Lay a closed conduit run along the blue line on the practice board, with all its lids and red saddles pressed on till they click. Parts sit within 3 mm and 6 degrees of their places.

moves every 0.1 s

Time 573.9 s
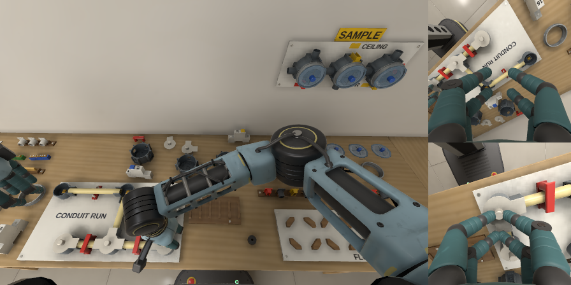C552 R465641277499600500403499526007t518488630i519511631m481504630r481494630e538572298 L389601293500600500423500563022t518520631i519481631m481481631r481520631e374546218 E500552

R501503499
hold
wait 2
R501503499
R501506499
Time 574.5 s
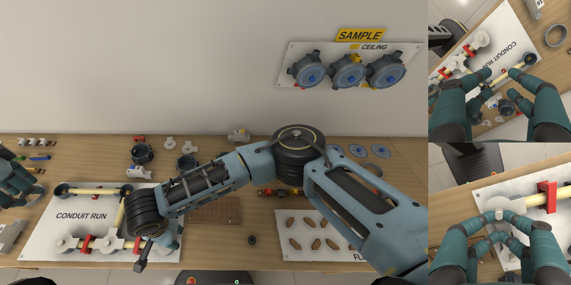C552 R465642277499600500403499526007t518488630i519511631m481504630r481494630e538572298 L389601293500600500423500563022t518520631i519481631m481481631r481520631e374546218 E500552

R501509499
R501511499 L501499499
R501513499
R501513499
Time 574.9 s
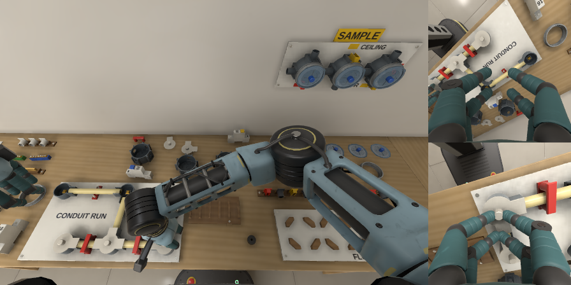C552 R465643277498600500403498526007t518488630i519511630m481503630r481494630e538573299 L389601293500600500423500563022t518520631i519481631m481481631r481520631e374546218 E500552

hold
hold
R502510499
R502507499
R502504499
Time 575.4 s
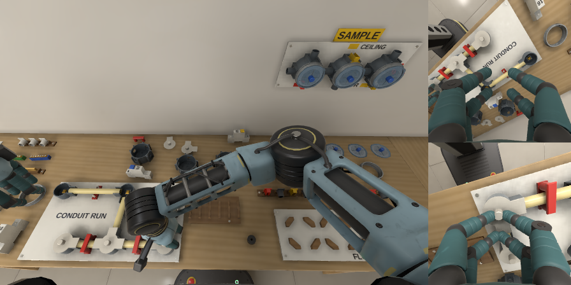C552 R465643277498600500403498526007t518487629i519510630m481503630r481494630e538573299 L389601293500600500423500563022t518520631i519481631m481481631r481520631e374546218 E500552

R502501499
R502500499
hold
hold
Rt500514494i500477488m500478487r500521487
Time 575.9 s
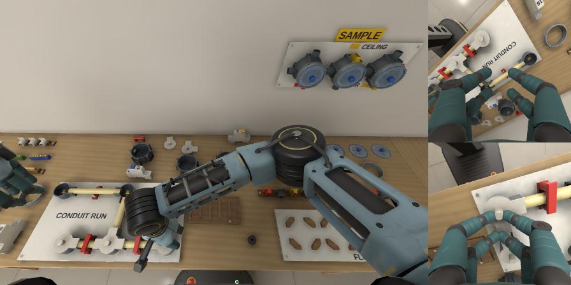C552 R465642277498600500403498526007t518487630i519511630m481504630r481494630e538572298 L390601293500600500423500563022t518520631i519481631m481481631r481520631e374546218 E500552

R501500499t500505498i500492496m500492496r500508496
Rt500499500i500501500m500501500r500499500
R501498499t500497500i500503500m500503500r500497500 L503500500500499500500
R501491499t500495500i500504500m500505500r500496500 L514503510500494500500
R501481499t500481501i500517500m500522500r500480500 L528507523500488500500
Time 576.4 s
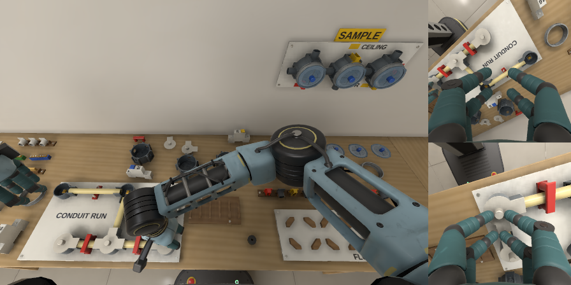C552 R465642277499600500403499526014t518484630i519514631m481507630r481490631e538572299 L391601294500600500421500562022t518520631i519481631m481481631r481520631e374546219 E500552

R504470500t500481501i500520500m500525500r500477500 L543512538501482500500
R510463500t500488501i500515500m500521500r500481500 L553516548501478500500
R524461502500501500500 L560518553501475500500
R539462503500503500500e537480513 L563518554500474499500
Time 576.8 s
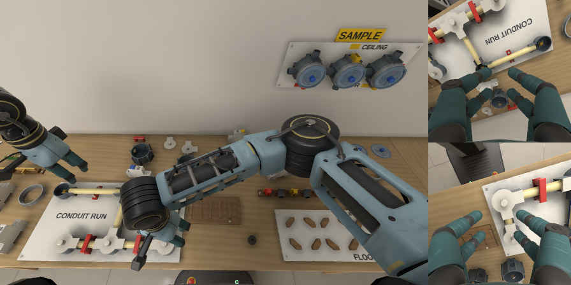C552 R470629277498600500404498526049t518467631i519532631m481531631r481468631e542568301 L408607310500600500408500539022t518520631i519481631m481481631r481520631e372550240 E500552

R554469505500515500500r500498500e551482512 L564517554501473499500
R564476505500526499500e560487508 L564517554501473500500
R571482506500532499500m500501500 L563518554501473500500
R576485507500531499500 L563518554501473500500
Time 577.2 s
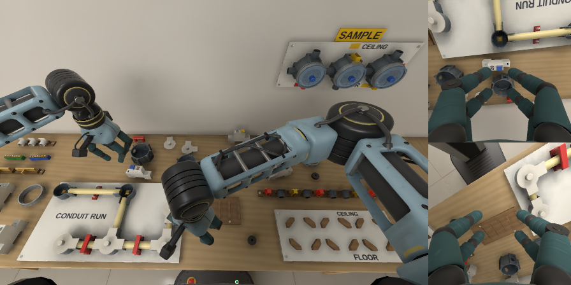C552 R490621280498600501414497551049t518467631i519533631m481532631r481467631e560563304 L429613329500600499400500508022t518520631i519481631m481481631r481520631e379558266 E500552

R579487508500529499500 L563518555501473500500
R580487510499528498500 L563518555502473500500
R577487517499528498500 L562518555502472500500e562509554
R575486525499528498500 L561518553502472500500e567508547
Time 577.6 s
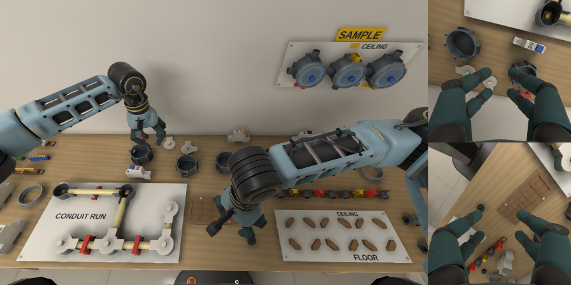C552 R515616285499600501435498576049t518467631i519533631m481533631r481467631e588560297 L449619348500600499403500477022t518520631i519481631m481481631r481520631e397563287 E500552

R573487531500527499500 L557519550502472500500
R572487533500526499500 L551523545502474500500
R573488530500524499500 L540527535502482500500
R575488525500523499500 L528530525502490500500
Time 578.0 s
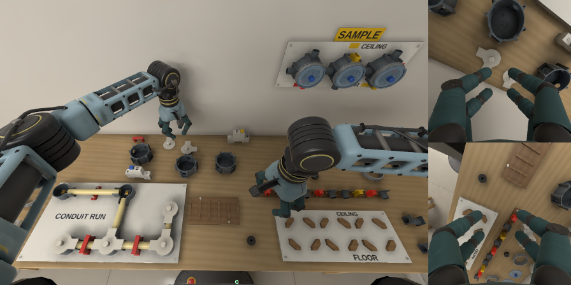C552 R539612295499600501460499591049t518467631i519533631m481533631r481467631e611555278 L465627362500600499412499452022t518520631i519481631m481481631r481520631e419566299 E500552

R577489515499523499500 L515523514
R579489506500523499500
R579488496500523498500
R578488488500524498500
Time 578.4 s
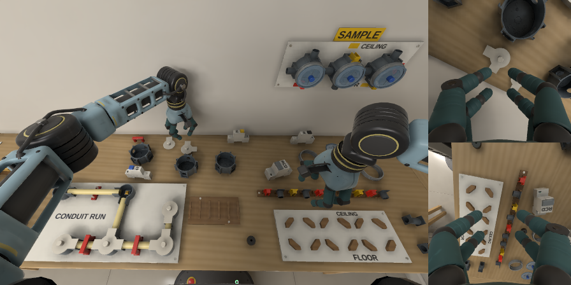C552 R565608298499600501485499599049t518467631i519533631m481533631r481467631e624552252 L468632365500600500413500450022t518520631i519481631m481481631r481520631e427568300 E500552

R577487481499525498500
R576487479499526499500e500496422 Le501500500
R577486483499527499500e495500435
R575487490500527499500
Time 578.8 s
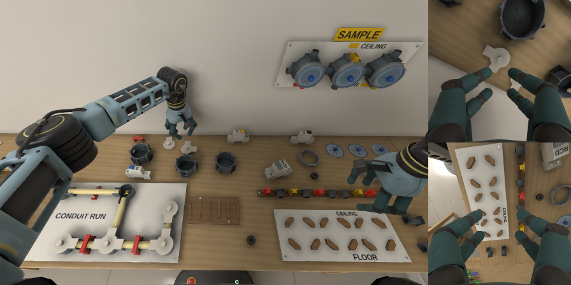C552 R588604293500600501510500599049t518467631i519533631m481533631r481467631e625550226 L468632365500600500413500450022t518520631i519481631m481481631r481520631e427568301 E500552

R566488497500523499500
R554491500499519499500
R534494501
R517497500
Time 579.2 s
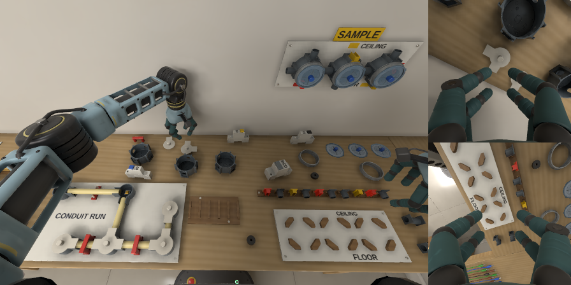C552 R608601293500600500534500594049t518467631i519533631m481533631r481467631e623550218 L467632365500600500413500450022t518520631i519481631m481481631r481520631e427568301 E500552

R506498499500502499500
hold
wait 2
R499500499
hold
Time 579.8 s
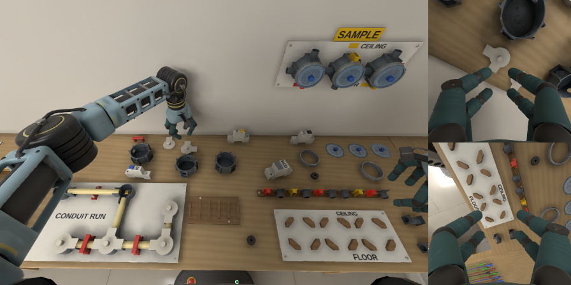C552 R609601293500600500535500594049t518467631i519533631m481533631r481467631e624550218 L467632365500600500413500450022t518520631i519481631m481481631r481520631e427568301 E500552

R497500499 L498500499
hold
hold
hold
hold
